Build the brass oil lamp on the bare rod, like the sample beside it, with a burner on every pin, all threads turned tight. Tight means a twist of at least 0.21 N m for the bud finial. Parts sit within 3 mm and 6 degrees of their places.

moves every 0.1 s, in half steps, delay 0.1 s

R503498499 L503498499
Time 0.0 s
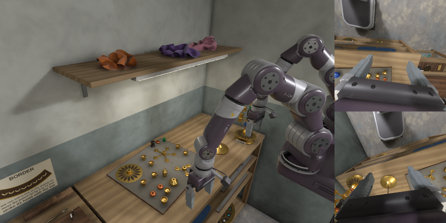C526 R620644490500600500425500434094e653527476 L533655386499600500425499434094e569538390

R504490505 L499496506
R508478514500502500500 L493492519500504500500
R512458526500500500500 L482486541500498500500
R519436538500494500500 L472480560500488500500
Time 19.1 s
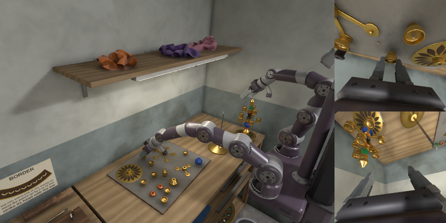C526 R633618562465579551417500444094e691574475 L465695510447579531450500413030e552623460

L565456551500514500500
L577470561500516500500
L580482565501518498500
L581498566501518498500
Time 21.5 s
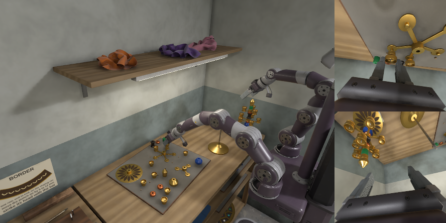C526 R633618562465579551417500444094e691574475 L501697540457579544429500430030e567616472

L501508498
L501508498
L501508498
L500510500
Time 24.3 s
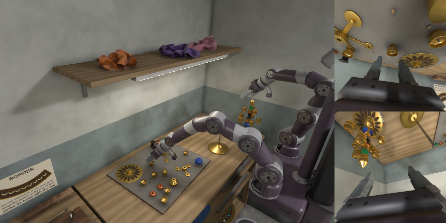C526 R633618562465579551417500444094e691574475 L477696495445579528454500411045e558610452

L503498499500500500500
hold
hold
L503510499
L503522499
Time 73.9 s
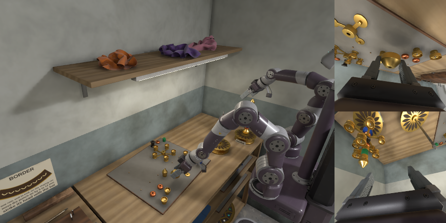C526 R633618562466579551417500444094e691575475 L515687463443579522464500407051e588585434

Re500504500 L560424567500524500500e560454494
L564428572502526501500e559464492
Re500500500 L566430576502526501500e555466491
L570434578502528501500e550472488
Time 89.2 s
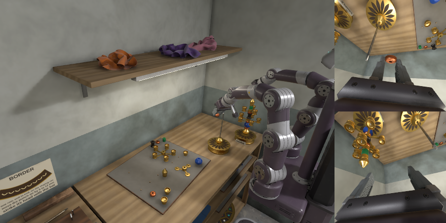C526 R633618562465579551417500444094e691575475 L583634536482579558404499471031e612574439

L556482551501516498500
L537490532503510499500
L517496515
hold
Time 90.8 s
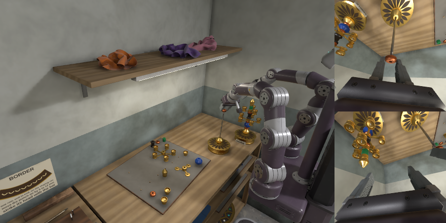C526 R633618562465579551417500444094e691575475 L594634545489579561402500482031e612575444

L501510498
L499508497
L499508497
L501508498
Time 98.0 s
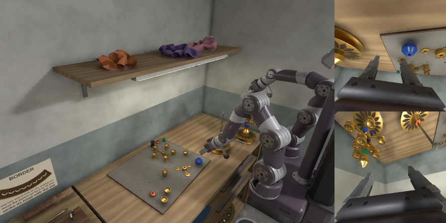C526 R633618562465579551417500444094e691575475 L558692506465579550418500442059e596585451

L453508462500482500500
L474504477500490500500
hold
hold
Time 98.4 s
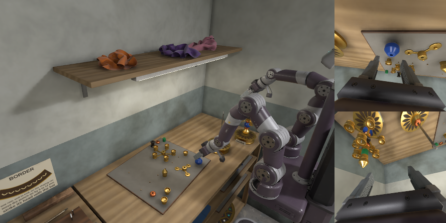C526 R633618562465579551417500444094e691575475 L551693500461579547423500436059e593585450

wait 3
L500498500
hold
hold
L499520502
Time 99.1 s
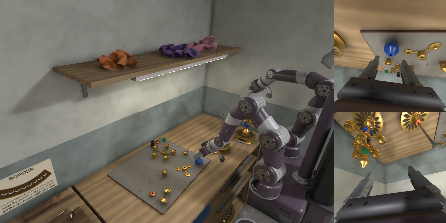C526 R633618562465579551417500444094e691575475 L551693500460579547423500436059e594585450

L498542503
L498550503
L499542502
L501524498
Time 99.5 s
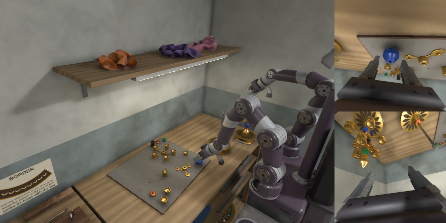C526 R633618562465579551417500444094e691575475 L551701501461579547423500436059e589591456

hold
hold
hold
L500498500500500500460
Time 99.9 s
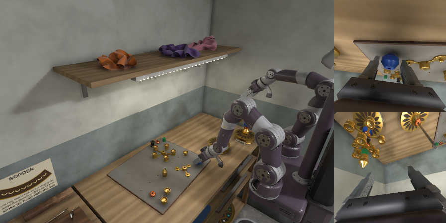C526 R633618562465579551417500444094e691575475 L551703501460579547423500436059e588592457

L500498500500500500460
L500498500500500500460
L500498500500500500490
L500498500500500500490
Re501500498 L500498500500500500490e495498509
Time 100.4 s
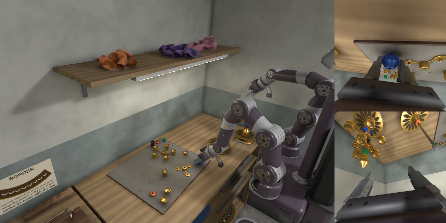C526 R633618562465579551417500444094e691575475 L551703501461579547423500436045e588592457

Re501500498 Le489494514
Re501500498 Le487494518
Le489496514
Re500496500 Le488496516
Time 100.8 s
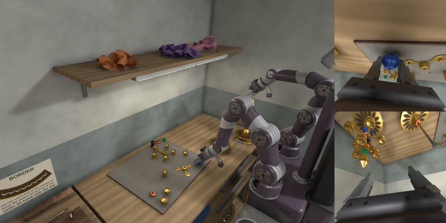C526 R633618562465579551417500444094e691574475 L551703501461579547423500436045e586591459

L503488499
L503470499
L503440502502502501500
L507414507502504501500
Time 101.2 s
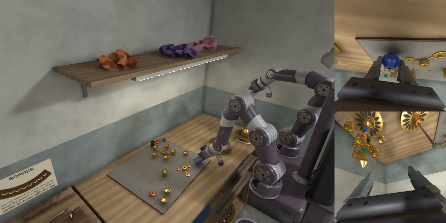C526 R633618562465579551417500444094e691574475 L551697501461579547423500436045e588586457

L514398516500506500500
L525390525500510500500
L526408526500510500500
L521438523502508501500
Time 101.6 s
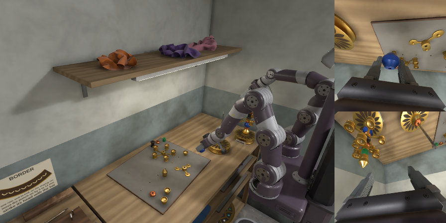C526 R633618562465579551417500444094e691574475 L555677505464579549420500440045e601576444

L514462516502506501500
L510470513
L510468513500504500500
L513468513500506500500
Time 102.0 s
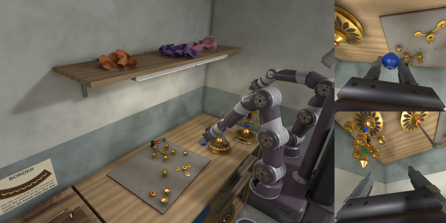C526 R633618562465579551417500444094e691574475 L558671509465579550418500443045e604574440

L518470513500506500500
L519462519502506501500
L530438532501510503500
L543416545499516502500
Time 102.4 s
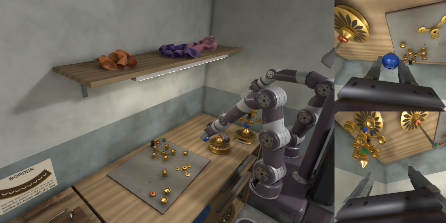C526 R633618562465579551417500444094e691574475 L562662513468579552415500448045e608573437

L550408552500518500500
L557410556503520499500
L558414559503520499500
L560420563500522500500
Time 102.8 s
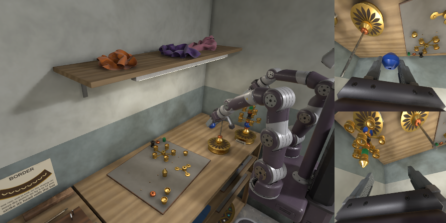C526 R633618562465579551417500444094e691574475 L573644524475579556409499460045e612572433

L564426568500522500500
L567436571503522499500
L568448572503522499500
L563462565501520498500
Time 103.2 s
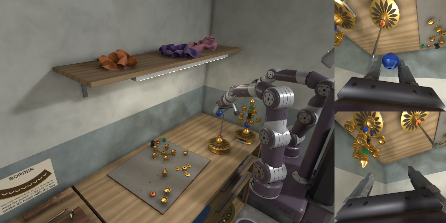C526 R633618562465579551417500444094e691574475 L586631538483579559403499474045e612573439

L551478550501516498500
L534490533503510499500
hold
L504496500
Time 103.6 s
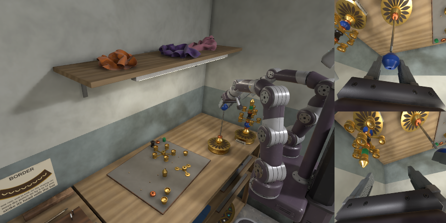C526 R633618562465579551417500444094e691574475 L594629546488579560402500481045e612574444

hold
L501498498
hold
L501502498
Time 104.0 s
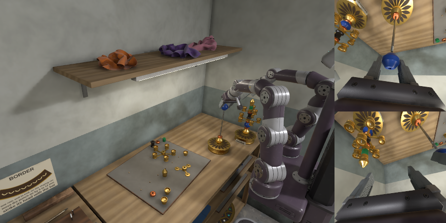C526 R633618562465579551417500444094e691574475 L594629546488579560402500481045e612574444

L499506497
L500508496
L500508496
L500508496
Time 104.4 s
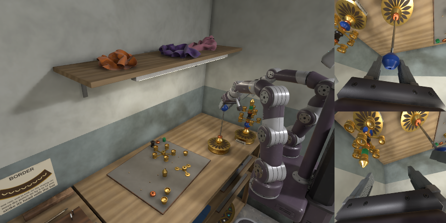C526 R633618562465579551417500444094e691574475 L594631545488579560402500481045e612574444

L499508497
L499508497
L501508498
L501508498
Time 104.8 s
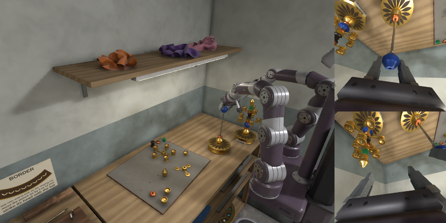C526 R633618562465579551417500444094e691574475 L594634545488579560402500481045e612574444

L501508498
L499508497
L500508496
L500508496
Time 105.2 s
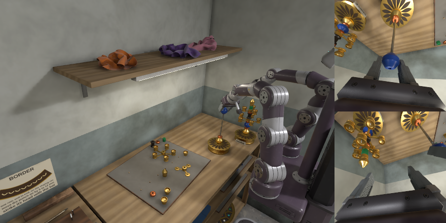C526 R633618562465579551417500444094e691574475 L594636545488579560402500481045e612574445

L501506498
hold
hold
hold
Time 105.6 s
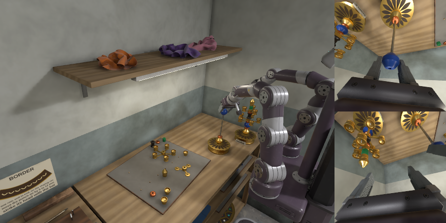C526 R633618562465579551417500444094e691574475 L594637545488579560402500481045e612574445

hold
hold
L500496496
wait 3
L499514497
L499534497
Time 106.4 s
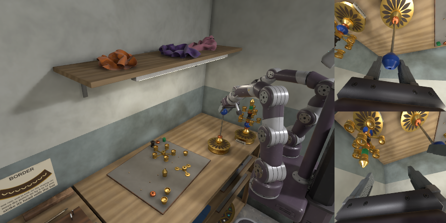C526 R633618562465579551417500444094e691574475 L594638545488579560402500481045e612574445

L500558496
L502570497
L502582497
L500584496
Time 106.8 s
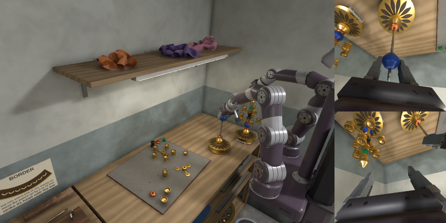C526 R633618562465579551417500444094e691574475 L594653545488579560402500481045e611576450

L501586494
L501584494
L501578494
L501564494
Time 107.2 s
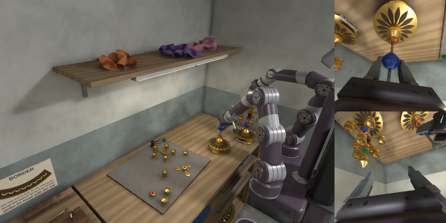C526 R633618562465579551417500444094e691574475 L594671545488579561402500481045e609580459

L501546494
Re500502500 L501530494e499522509
L501514494e500514500
hold
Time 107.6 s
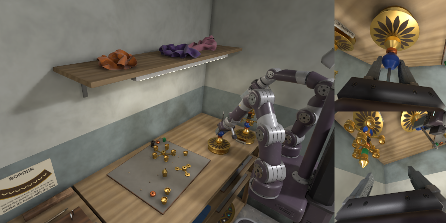C526 R633618562465579551417500444094e691575475 L594678546489579561402500482045e609584462

hold
hold
Re501500498 L501500494497500501511e501506494
hold
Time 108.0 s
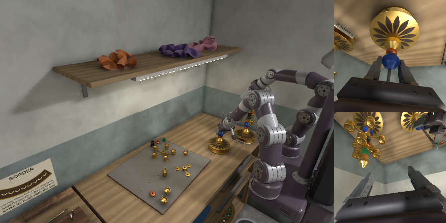C526 R633618562465579551417500444094e691575475 L594678545489579560402500481054e609585461

hold
hold
L502498489
L505498473
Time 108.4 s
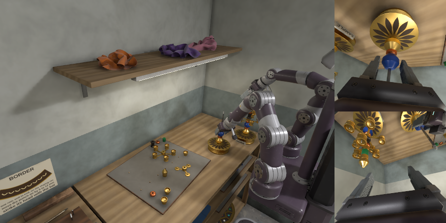C526 R633618562465579551417500444094e691575475 L594678544489579560402500482056e609585461

Re501500498 L497500447500496500500e506500452
Re501500498 L483502424500492500500e506506429
Re501500498 L466504411500486500500e505508419
L449506408500480500500
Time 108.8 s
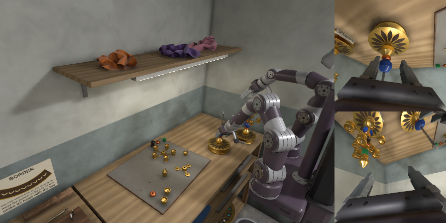C526 R633618562465579551417500444094e691575475 L591679531486579560403500477056e610585448

L447508423500480500500
L459506449500486500500
L469502467498490499500
L474500474498492499500
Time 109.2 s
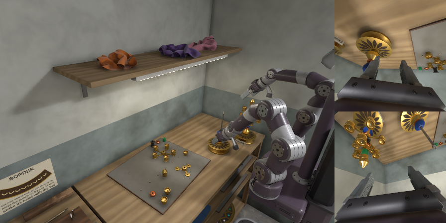C526 R633618562465579551417500444094e691575475 L582680519480579558406501466056e610585440

L477502476498492499500e496492495
L475502475499490502500e499496494
Re500498500 L475500475499490502500e498492496
L462504463499484502500e494492494
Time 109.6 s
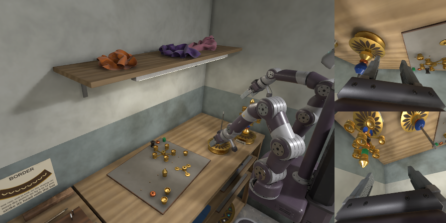C526 R633618562465579551417500444094e691574475 L578681514476579556408500461056e609584439

Re500502500 L440508442499476502500e486486496
Re499502502 L419510425499470502500e478482501
Re499502502 L411512420500466500500e471484506
Re499500502 L410512421500464500500e465488507
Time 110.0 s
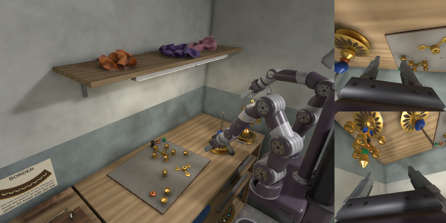C526 R633618562465579551417500444094e691575475 L563683501466579551417500444056e605581439

L408512420499462502500e466498502
L409514423499464502500e465504500
L409514423499464502500
L409514426499464502500
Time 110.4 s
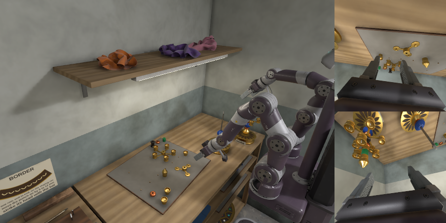C526 R633618562465579551417500444094e691574475 L545686485454579541434500425056e598581439

L408512425499466502500
L408514425499466502500
L408514427499468502500
L410514428499470502500
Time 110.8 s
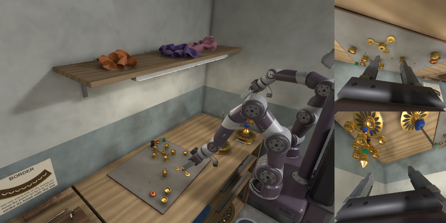C526 R633618562465579551417500444094e691574475 L526689471446579529453500412056e588584437

L410514428499472502500
L408514427499472502500
L408516427499474502500
L409518430499476502500
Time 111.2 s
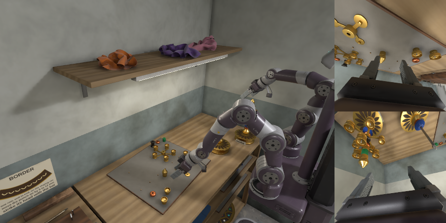C526 R633618562465579551417500444094e691574475 L508692456442579518470500405056e577589435

L411518431501478503500
L415518432501480503500
L419518434499480502500
L431518444499484502500
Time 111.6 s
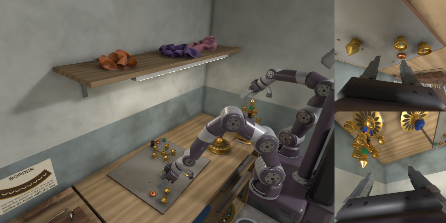C526 R633618562465579551417500444094e691574475 L490696443440579510484500401056e566596431

L451514458499490502500
L472508473499494502500
hold
hold
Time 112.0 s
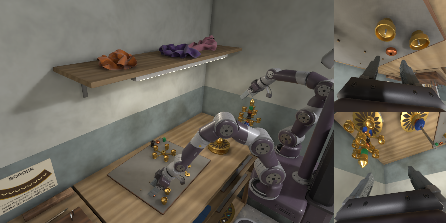C526 R633618562465579551417500444094e691574475 L483699437439579506489499401056e561600428

hold
hold
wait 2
L502498501
hold
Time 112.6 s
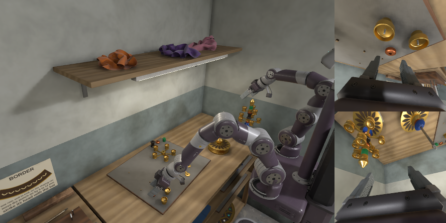C526 R633618562465579551417500444094e691574475 L483699437439579506489499401056e561600428

hold
hold
L503512502500500500489
L502524504
L502528504
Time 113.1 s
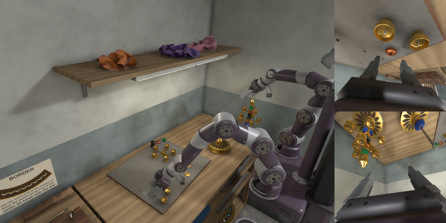C526 R633618562465579551417500444094e691574475 L483701437439579506489499401045e560601429

L502522501
hold
L503502499
hold
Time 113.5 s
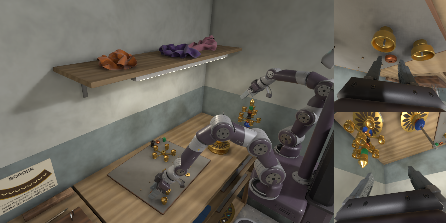C526 R633618562465579551417500444094e691574475 L483704437439579506489499401045e559603429

hold
L502498501500500500460
L502498501500500500460
L503498499500500500469
hold
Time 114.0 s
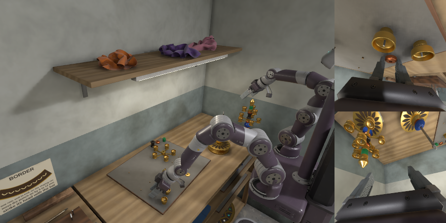C526 R633618562465579551417500444094e691574475 L483705438439579506489499401031e559603429

L503488499
L502468501500502500500
L504446505
L512432512502502501500
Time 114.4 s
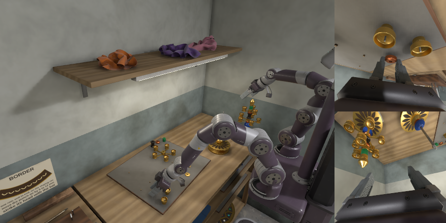C526 R633618562465579551417500444094e691574475 L483699438439579507488499401031e561600429

L528428527502506501500
L547428545500512500500
L561432561500516500500
L570434573500520500500
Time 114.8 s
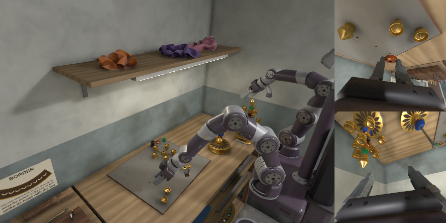C526 R633618562466579551417500444094e691574475 L492685446439578511482500402031e573589430

L574440578501522498500
Re500502500 L577444580501522498500e565454512
L579446581501524498500e565460509
L578448583501526498500e564464506
